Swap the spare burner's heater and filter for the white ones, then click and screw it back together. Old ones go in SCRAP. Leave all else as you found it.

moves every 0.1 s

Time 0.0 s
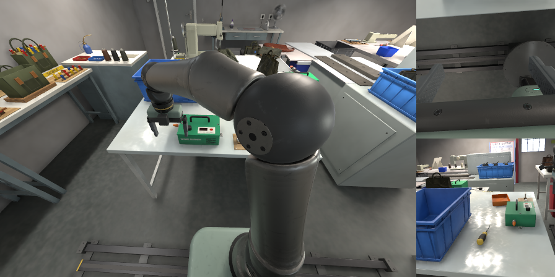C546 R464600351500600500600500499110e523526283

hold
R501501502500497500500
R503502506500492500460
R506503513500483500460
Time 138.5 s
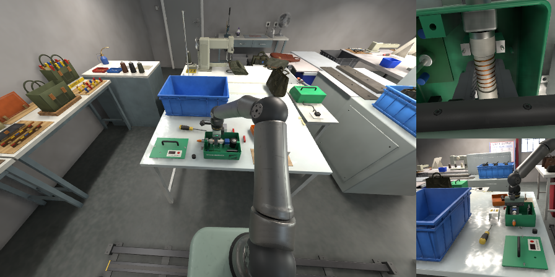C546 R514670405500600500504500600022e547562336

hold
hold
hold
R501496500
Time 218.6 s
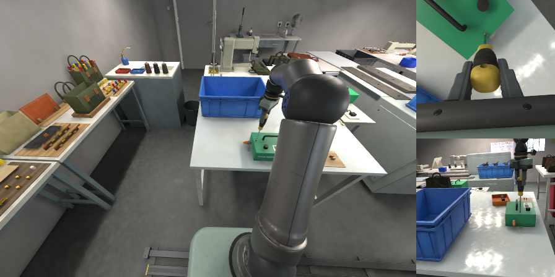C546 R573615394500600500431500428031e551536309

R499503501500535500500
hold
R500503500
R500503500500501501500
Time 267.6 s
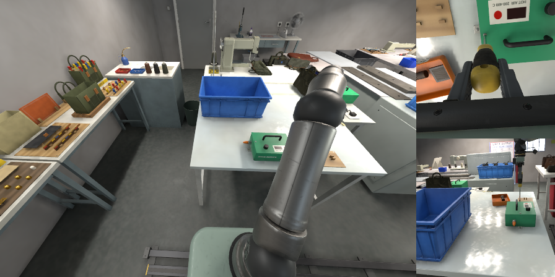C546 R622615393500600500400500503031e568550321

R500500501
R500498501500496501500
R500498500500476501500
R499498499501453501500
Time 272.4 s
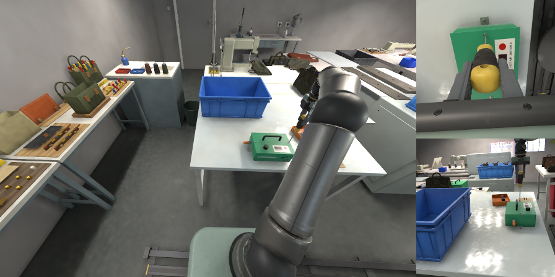C546 R622616393500600500489500401031e574548316

R499503501500550501500
R499503501500548501500
R499503501500531501500
R499503500
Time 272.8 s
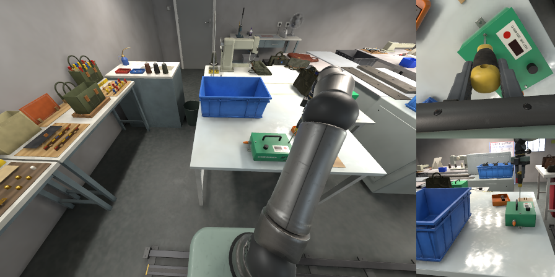C546 R622616393500600499442500419031e572549318

hold
hold
R499503501500523501500
R499503501500540501500
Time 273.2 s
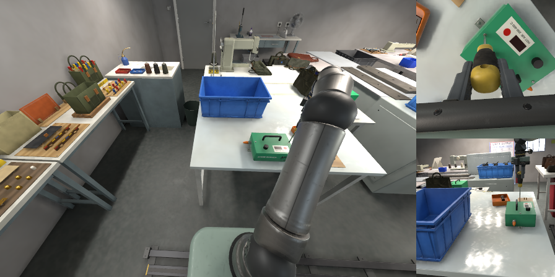C546 R622616393500600500427500432031e571549319

R499503501500530501500
R499503500500513501500
hold
hold
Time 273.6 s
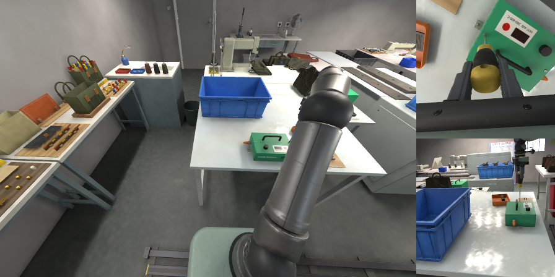C546 R622616393500600500417500444031e570549320

R500503500500501501508
R500502500500499501500
R500497500500498501500
R499493501500498501500
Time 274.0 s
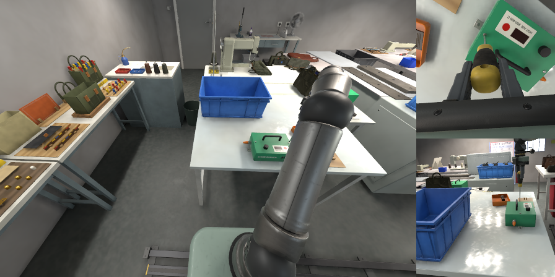C546 R622615393500600500418499442031e570549319

R499492502500493500500
R500496504500485500500
R499498508500472500500
R499498511500461500500
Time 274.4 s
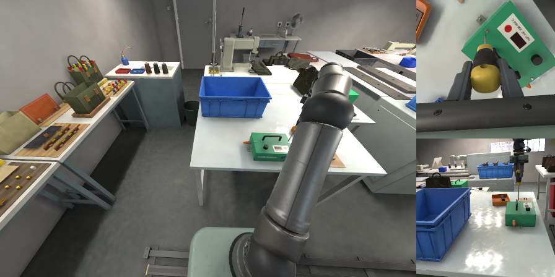C546 R622613395500600499441499419031e572551320

R499496513500455500500
R499496513500452500500
R499497514500451500500
R499497514500451500500
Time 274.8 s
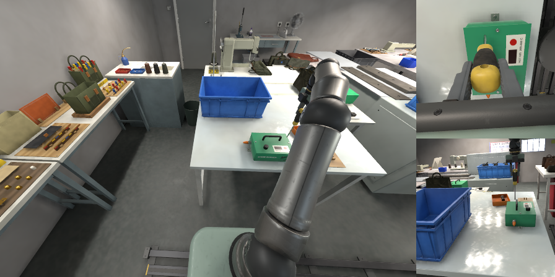C546 R621612401500600499501499400031e576556323

R499497514500452500500
R498497514500452500500
R496497515500451500500
R492498516499451500500
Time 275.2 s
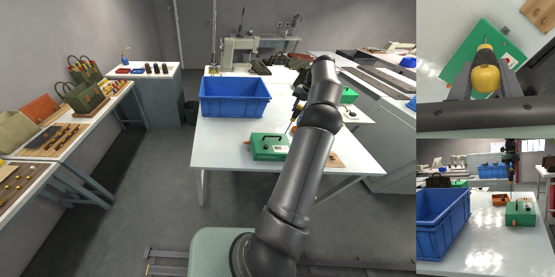C546 R620610408501600499574499433031e579563327

R481499519498453498500
R469500522497454497500
R459501522496455495500
R455503522495457494500
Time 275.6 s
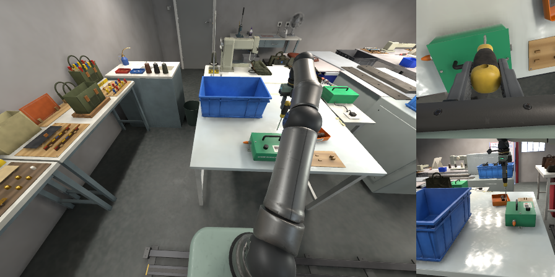C546 R605611417508600497600492497031e573569334

R454506521494460493500
R456511520493463492500
R457516519492466492500
R457519518491468491500
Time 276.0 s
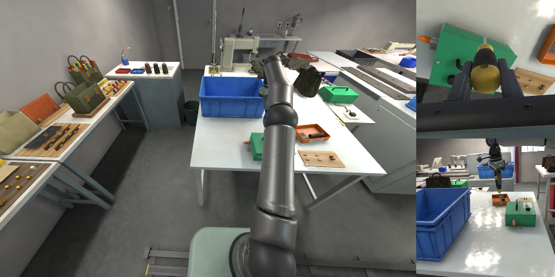C546 R586616425523597494585483551031e560571340

R458522517491469491500
R458523516490470491500
R458524515490470491500
R458525514489469491500
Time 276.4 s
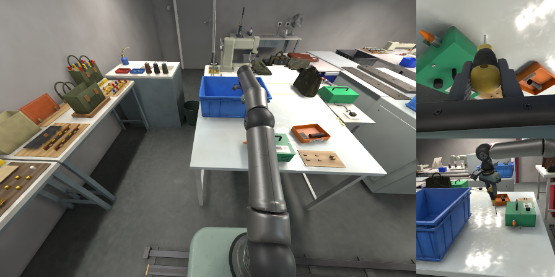C546 R569626431537592494555484582031e546577345

R460524511489470492500
R463527510490473493500
R472526507494481496500
R480524504497489500500
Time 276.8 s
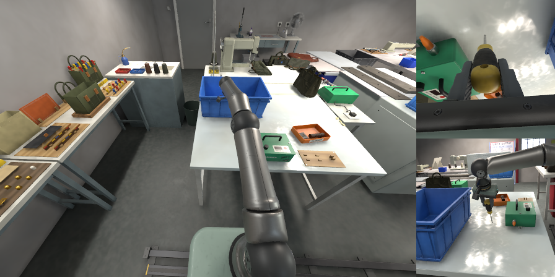C546 R554637435549587498517492598031e535582347

R481523504499495505500
R477523504501498509500
R475525505502499511508
R475526505502499513500
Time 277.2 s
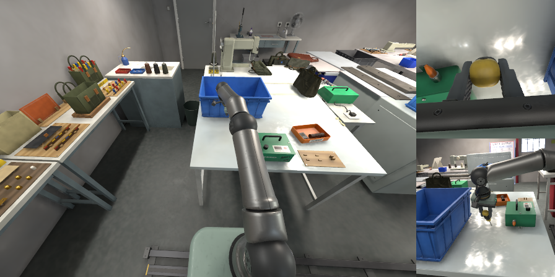C546 R542649437537593501513494599032e534585348

R476529506501500514500e509513503
R479531506501500514500
R482532505502500514500
R484532505502499513500
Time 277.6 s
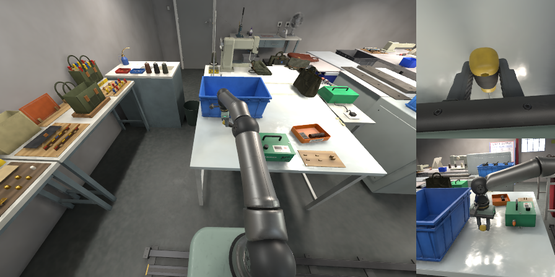C546 R534662440517598503514495599032e537590349

R488532504502499512500
R492532503502500512500
R495523502501500509500
R497515501501500506500
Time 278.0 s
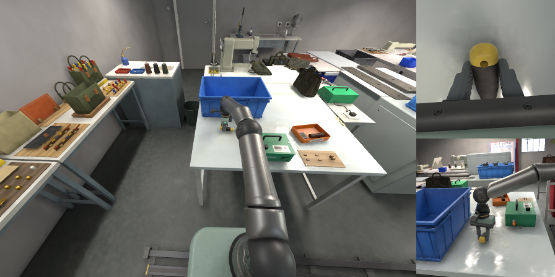C546 R530673441504600505514495599032e542595351

R498507501
hold
hold
R500501500500499500518
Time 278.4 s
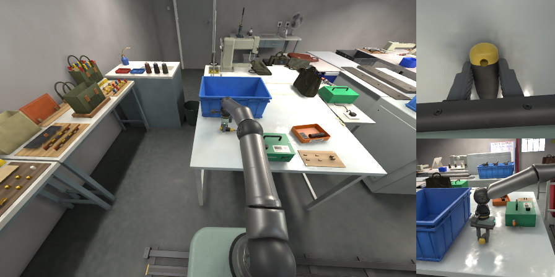C546 R530675441501600505514495599032e543595351

hold
hold
hold
R500495500
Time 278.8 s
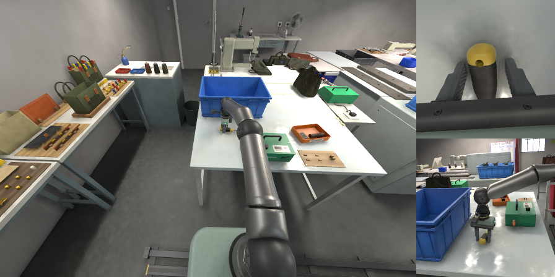C546 R530675441501600505513495599050e543595351

R500488499
R501477495
R501464491
R501455486
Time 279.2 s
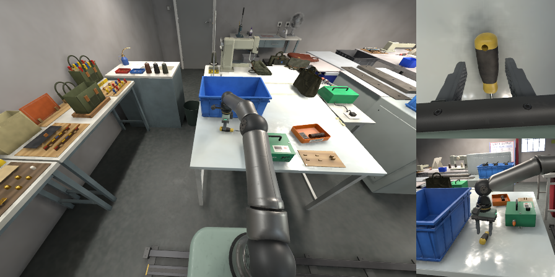C546 R530663438501600506513494599050e544587348

R501454481
R500462481
R500474486
R500486493
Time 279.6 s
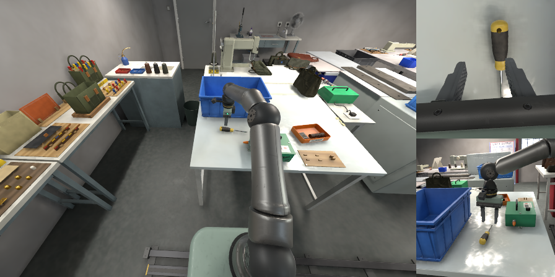C546 R531648431501600506513494599050e547571341

R500495497
hold
hold
hold
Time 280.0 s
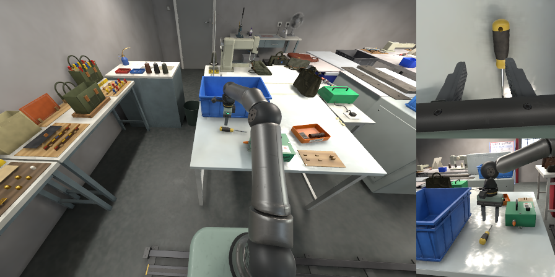C546 R531648431501600505513495599050e547570341

hold
hold
hold
hold
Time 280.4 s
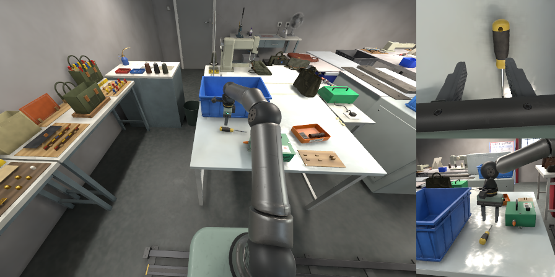C546 R530648431501600505513495599050e547570341

done
